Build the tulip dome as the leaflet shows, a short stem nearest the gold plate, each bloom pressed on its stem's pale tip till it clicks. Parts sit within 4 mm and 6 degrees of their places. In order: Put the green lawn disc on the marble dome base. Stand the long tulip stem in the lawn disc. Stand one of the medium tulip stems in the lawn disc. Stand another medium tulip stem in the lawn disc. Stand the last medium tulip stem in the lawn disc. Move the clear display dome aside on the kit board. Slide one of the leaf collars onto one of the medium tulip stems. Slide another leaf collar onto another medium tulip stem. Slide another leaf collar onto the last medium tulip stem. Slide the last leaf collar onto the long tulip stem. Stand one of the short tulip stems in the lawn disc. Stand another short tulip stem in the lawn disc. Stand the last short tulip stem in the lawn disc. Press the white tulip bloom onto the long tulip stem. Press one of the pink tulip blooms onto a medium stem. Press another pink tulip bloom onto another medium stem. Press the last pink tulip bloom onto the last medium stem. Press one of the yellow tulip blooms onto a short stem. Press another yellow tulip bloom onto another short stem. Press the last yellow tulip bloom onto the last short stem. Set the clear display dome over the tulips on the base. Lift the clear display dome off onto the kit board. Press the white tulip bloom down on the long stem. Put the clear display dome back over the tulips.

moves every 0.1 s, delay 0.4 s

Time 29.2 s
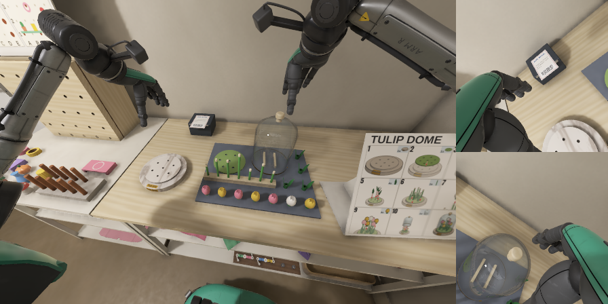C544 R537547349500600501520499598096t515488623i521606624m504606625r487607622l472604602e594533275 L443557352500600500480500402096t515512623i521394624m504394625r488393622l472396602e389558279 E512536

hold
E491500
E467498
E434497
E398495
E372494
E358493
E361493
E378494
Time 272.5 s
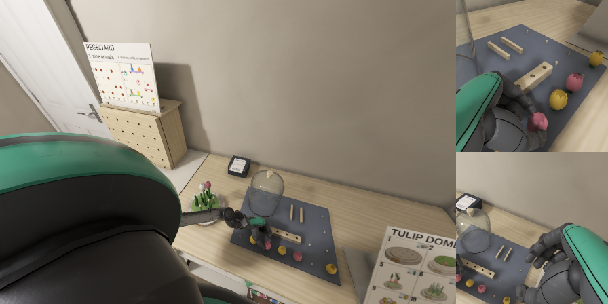C539 R599560281460591512529500596030t515524625i521569626m504570625r488570622l472572609e611554175 L538669314542573446421500438012t515473625i515435626m506456574r490460566l479461559e429599294 E542538

Lm500500497l501499498
Lm500500497r500500497l500500498
hold
Lm500500497r500499497l500500498
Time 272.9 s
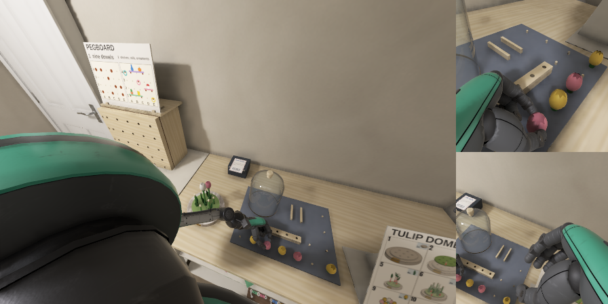C539 R599560281460591512529500596030t515524625i521569626m504570625r488570622l472572609e611554175 L538669314542573446421500438010t515471624i515436625m506456571r490460563l479460556e429599294 E542538

L500495500
L500485500
L498473505500499500500m500500497r500499498l500499498
L495464513
L493457521500498499500
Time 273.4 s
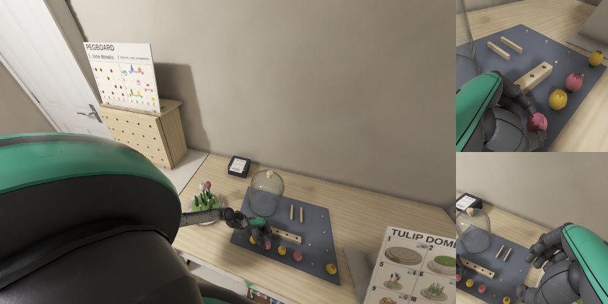C539 R599560281460591512529500596030t515524625i521569626m504570625r488570622l472572609e611554175 L538669314542573446421500438010t515472624i515436625m506456567r490460559l479460554e429599294 E542538

L492452526m500499499r499499499l500499499
L491450529500498500500
L490449529500498500500
L488451530500498500500
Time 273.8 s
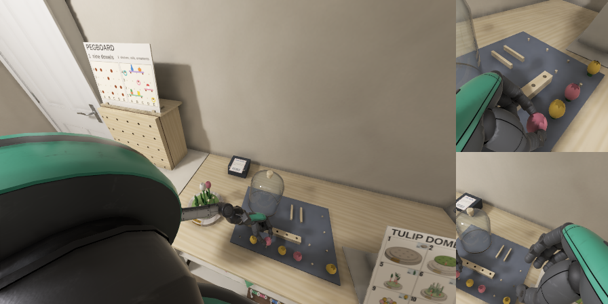C539 R599560281460591512529500596030t515524625i521569626m504570625r488570622l472572609e611554175 L537658317542573447422500437010t515472624i515436625m507456564r490459557l478459552e423594298 E542538

L484454530499498500500
L477462532499498500500
L467471534500498499500
L459482536500498499500
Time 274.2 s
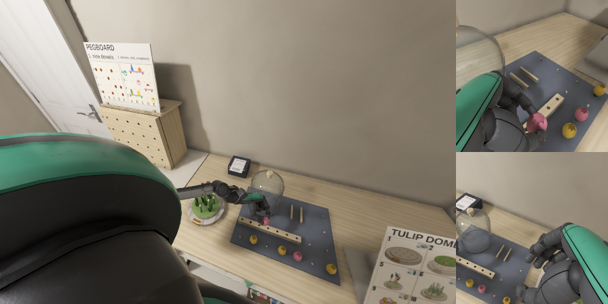C539 R599560281460591512529500596030t515524625i521569626m504570625r488570622l472572609e611554175 L533638328544574449424500435011t515472624i515436625m507455563r490458556l478458551e417584305 E542538

L455489535500498500500
L453495533500498500500
L451498533500498500500
L450501532499498500500
